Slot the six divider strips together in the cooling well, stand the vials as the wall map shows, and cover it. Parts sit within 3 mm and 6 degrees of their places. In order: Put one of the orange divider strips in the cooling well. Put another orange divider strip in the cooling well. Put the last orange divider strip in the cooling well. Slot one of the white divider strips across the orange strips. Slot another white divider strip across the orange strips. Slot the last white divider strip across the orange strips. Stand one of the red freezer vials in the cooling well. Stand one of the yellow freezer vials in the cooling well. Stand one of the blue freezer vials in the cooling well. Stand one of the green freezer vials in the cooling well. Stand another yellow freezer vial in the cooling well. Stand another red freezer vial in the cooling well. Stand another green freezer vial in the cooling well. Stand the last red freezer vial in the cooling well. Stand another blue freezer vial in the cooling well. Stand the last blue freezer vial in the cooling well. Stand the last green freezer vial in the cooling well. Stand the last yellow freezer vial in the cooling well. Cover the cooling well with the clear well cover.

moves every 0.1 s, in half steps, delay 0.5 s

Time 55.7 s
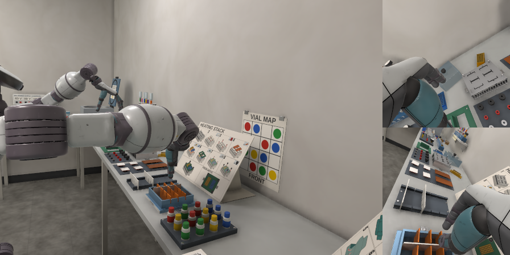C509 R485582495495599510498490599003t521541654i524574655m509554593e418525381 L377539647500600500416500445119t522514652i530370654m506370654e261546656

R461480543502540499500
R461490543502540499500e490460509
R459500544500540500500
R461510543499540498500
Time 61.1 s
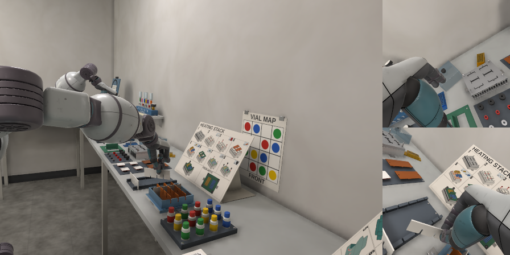C509 R475587505508599513547485587000t521550653i525567654m509555579e410515375 L377539647500600500416500445119t522514652i530370654m506370654e261546656

R527496466499460498500
R530496468497460499500
R528498470497462499500
R525500471497464499500
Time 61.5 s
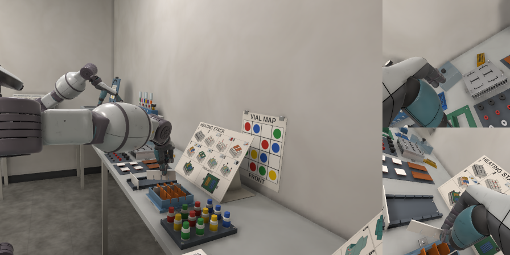C509 R481585498504599514521485597000t521550653i525567654m509555579e412525373 L377539647500600500416500445119t522514652i530370654m506370654e261546656

R519502475497470499500
R517502482499476498500
R511504488499484498500
R506506494498490501500
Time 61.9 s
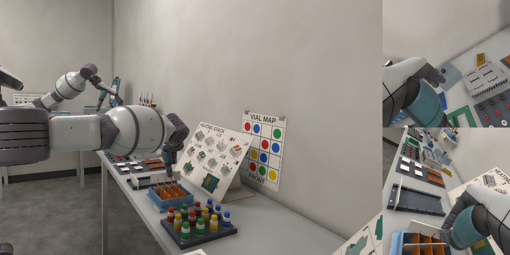C509 R487584491502599515493485599000t521550653i525567654m509555579e416527377 L377539647500600500416500445119t522514652i530370654m506370654e261546656

hold
R500502500
hold
hold
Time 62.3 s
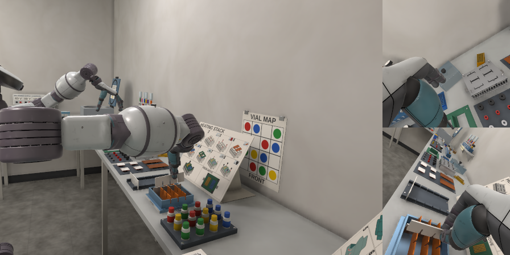C509 R490585486500599515474485595000t521550653i525567654m509555579e419527381 L377539647500600500416500445119t522514652i530370654m506370654e261546656

R502500499498500501500
R504502499496502501500
R502510499
R502520499
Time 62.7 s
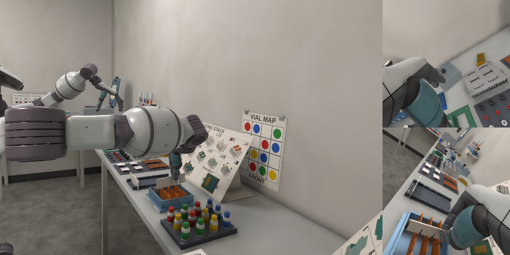C509 R491585486499599514471486595000t521550653i525567654m509555579e419527382 L377539647500600500416500445119t522514652i530370654m506370654e261546656

R499524498
R500520500
R500514500
R500510500
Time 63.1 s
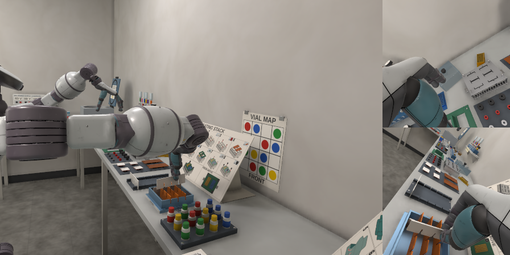C509 R491586485499599512472488595000t521550653i525567654m509555579e420526383 L377539647500600500416500445119t522514652i530370654m506370654e261546656

R497506499
R495504497
R497504499499500503500
R500508500495500506500
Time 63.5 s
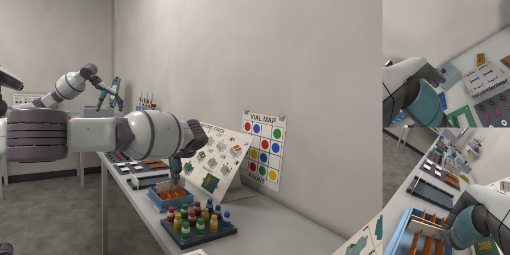C509 R491590485499599512472488595000t521550653i525567654m509555579e420528383 L377539647500600500416500445119t522514652i530370654m506370654e261546656

R506516505494498508500
R506524505495500510500
R505528503
R503526501
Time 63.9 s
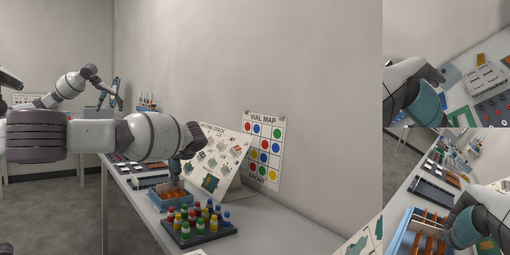C509 R491591485498599512472488595000t521550653i525567654m509555579e420528383 L377539647500600500416500445119t522514652i530370654m506370654e261546656

R502518499t503511497m500501499
R500512500
hold
R500502500
